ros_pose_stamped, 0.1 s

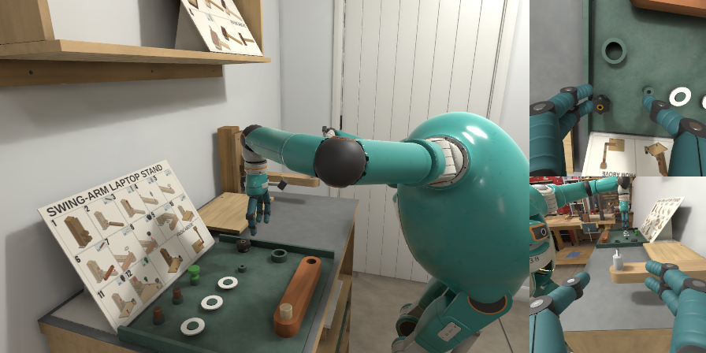R 488 -229 177, -12 98 -17, 99 12 0, 70, tips 0 -44 145, 12 42 147, -12 43 147. L 462 376 118, 0 0 -100, -18 98 0, 61, tips 0 40 146, 12 -39 147, -12 -38 147. Base. Camera 39 1124 510, 45 -85 -29, -89 -46 -3
right_pose: {position: {x: 0.4884, y: -0.2288, z: 0.1770}, orientation: {x: -0.507, y: -0.571, z: -0.427, w: 0.485}}
right_gripper: {position: 0.0696}
right_thumb: {thumb_x: 0.0000, thumb_y: -0.0441, thumb_z: 0.1452}
right_index: {index_x: 0.0115, index_y: 0.0424, index_z: 0.1468}
right_middle: {middle_x: -0.0115, middle_y: 0.0428, middle_z: 0.1465}
left_pose: {position: {x: 0.4616, y: 0.3760, z: 0.1176}, orientation: {x: -0.092, y: 0.996, z: 0.002, w: 0.001}}
left_gripper: {position: 0.0612}
left_thumb: {thumb_x: 0.0000, thumb_y: 0.0398, thumb_z: 0.1455}
left_index: {index_x: 0.0115, index_y: -0.0386, index_z: 0.1469}
left_middle: {middle_x: -0.0115, middle_y: -0.0384, middle_z: 0.1465}
base: {forward: 0.0000, left: 0.0000, turn_left: 0.000}

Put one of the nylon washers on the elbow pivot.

right_pose: {position: {x: 0.4884, y: -0.2288, z: 0.1769}, orientation: {x: -0.506, y: -0.571, z: -0.427, w: 0.485}}
right_gripper: {position: 0.0701}
right_thumb: {thumb_x: 0.0000, thumb_y: -0.0443, thumb_z: 0.1452}
right_index: {index_x: 0.0115, index_y: 0.0427, index_z: 0.1468}
right_middle: {middle_x: -0.0115, middle_y: 0.0432, middle_z: 0.1464}
left_pose: {position: {x: 0.4611, y: 0.4289, z: 0.1002}, orientation: {x: -0.175, y: 0.985, z: 0.004, w: 0.000}}
left_gripper: {position: 0.0618}
left_thumb: {thumb_x: 0.0000, thumb_y: 0.0401, thumb_z: 0.1455}
left_index: {index_x: 0.0115, index_y: -0.0389, index_z: 0.1469}
left_middle: {middle_x: -0.0115, middle_y: -0.0391, middle_z: 0.1465}
base: {forward: -0.0002, left: -0.0001, turn_left: 0.000}
